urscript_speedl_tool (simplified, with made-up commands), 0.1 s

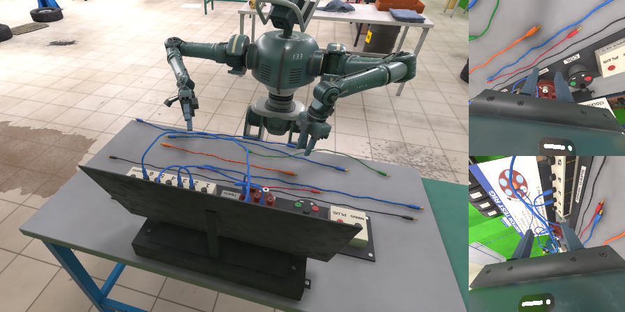R -175 589 889, 14 32 -94, 1 94 33, 55. L 244 596 737, -19 98 -11, 49 0 -87, 32. Base. Camera 779, 0 65 76, 100 -1 0

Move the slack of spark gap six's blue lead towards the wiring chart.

right: speedl(in_tool([-0.045, 0.005, 0.003, 0.21, -0.11, -0.21]), a=5)
right: rq_move(128)
left: speedl(in_tool([0.082, -0.018, -0.015, 0.04, 0.24, 0.10]), a=5)
left: rq_move(181)
set_base([0.000, 0.000, 0.00])
